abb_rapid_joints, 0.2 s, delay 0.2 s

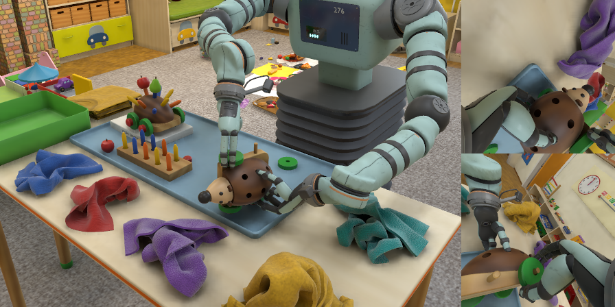R joints 94 13 -66 52 79 -68 47, 650 102 150, 1 -2 -100, 84 54 0, 47, tips 12 7 104, 20 67 105, 5 66 105. L joints 55 38 -31 50 142 -86 115, 626 156 87, 10 -98 19, -2 19 98, 34, tips 12 -7 104, 14 -69 105, 6 -38 53. Torso joints 192. Base. Camera 1278 658 609, -66 -58 -47, -66 75 -1
T_ROB_R: MoveAbsJ [93.6,13.3,-65.8,51.8,79.0,-67.6,46.9], vmax, fine, tool0;
T_ROB_R: g_MoveTo 46.5;
T_ROB_R: Set_thumb [12.2,7.4,104.4];
T_ROB_R: Set_index [19.8,66.6,105.3];
T_ROB_R: Set_middle [5.3,66.5,105.3];
T_ROB_L: MoveAbsJ [55.1,37.9,-31.3,49.7,142.5,-86.3,115.5], vmax, fine, tool0;
T_ROB_L: g_MoveTo 33.9;
T_ROB_L: Set_thumb [12.4,-7.0,104.5];
T_ROB_L: Set_index [13.5,-69.2,104.8];
T_ROB_L: Set_middle [5.6,-37.6,53.0];
Set_torso [191.8];
Set_base [0.0,0.0,0.0];

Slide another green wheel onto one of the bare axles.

T_ROB_R: g_MoveTo 51.4;
T_ROB_R: Set_thumb [12.2,4.2,104.5];
T_ROB_R: Set_index [20.1,68.7,105.4];
T_ROB_R: Set_middle [5.3,69.1,105.5];
T_ROB_L: MoveAbsJ [54.9,37.9,-31.1,49.9,142.3,-86.0,114.9], vmax, fine, tool0;
T_ROB_L: g_MoveTo 18.5;
T_ROB_L: Set_thumb [10.4,-36.0,98.5];
T_ROB_L: Set_index [15.7,-44.9,101.5];
T_ROB_L: Set_middle [5.6,-37.7,52.9];
Set_base [0.0,0.1,0.0];
